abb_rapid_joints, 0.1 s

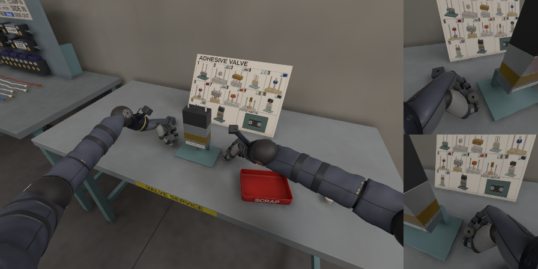R joints 72 17 -87 78 -141 45 -83, 656 74 22, 7 57 -82, 99 -12 0, 15, tips 16 26 125, 16 68 125, 7 45 63, -10 43 56, -22 42 51. L joints 48 40 -31 61 85 -61 -1, 673 300 22, -7 -57 -82, -99 12 0, 15, tips 16 -26 124, 16 -68 125, 7 -45 63, -10 -43 56, -22 -41 51. Torso joints 614. Base. Head 16 39. Camera 133 24 537, 75 22 -63, 28 -96 0
T_ROB_R: MoveAbsJ [71.5,16.5,-87.3,78.0,-141.0,44.7,-82.9], vmax, fine, tool0;
T_ROB_R: g_MoveTo 15.1;
T_ROB_R: Set_thumb [15.8,26.3,124.6];
T_ROB_R: Set_index [16.0,67.6,125.3];
T_ROB_R: Set_middle [6.6,45.1,62.7];
T_ROB_R: Set_ring [-10.2,43.3,55.9];
T_ROB_R: Set_little [-21.8,41.5,51.0];
T_ROB_L: MoveAbsJ [47.6,39.9,-30.5,60.6,84.9,-61.3,-1.0], vmax, fine, tool0;
T_ROB_L: g_MoveTo 15.3;
T_ROB_L: Set_thumb [16.3,-26.3,124.2];
T_ROB_L: Set_index [16.0,-67.7,125.5];
T_ROB_L: Set_middle [6.7,-45.4,62.7];
T_ROB_L: Set_ring [-10.4,-42.7,56.1];
T_ROB_L: Set_little [-21.9,-41.5,50.8];
Set_torso [614.0];
Set_base [0.0,0.0,0.0];
Set_head [16.1,39.0];

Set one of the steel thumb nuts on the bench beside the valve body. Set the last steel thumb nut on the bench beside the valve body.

T_ROB_R: MoveAbsJ [73.7,17.5,-86.0,80.7,-139.2,46.4,-82.7], vmax, fine, tool0;
T_ROB_R: g_MoveTo 26.3;
T_ROB_R: Set_thumb [15.8,15.3,124.6];
T_ROB_R: Set_index [16.0,78.1,125.3];
T_ROB_R: Set_middle [6.6,44.1,66.2];
T_ROB_R: Set_ring [-10.2,42.8,57.9];
T_ROB_R: Set_little [-21.4,40.0,53.0];
T_ROB_L: MoveAbsJ [49.2,41.0,-29.9,62.8,85.3,-63.8,2.3], vmax, fine, tool0;
T_ROB_L: g_MoveTo 26.4;
T_ROB_L: Set_thumb [16.3,-15.3,124.2];
T_ROB_L: Set_index [16.0,-77.7,125.5];
T_ROB_L: Set_middle [6.7,-44.4,66.2];
T_ROB_L: Set_ring [-10.4,-41.7,58.6];
T_ROB_L: Set_little [-21.4,-41.1,51.2];
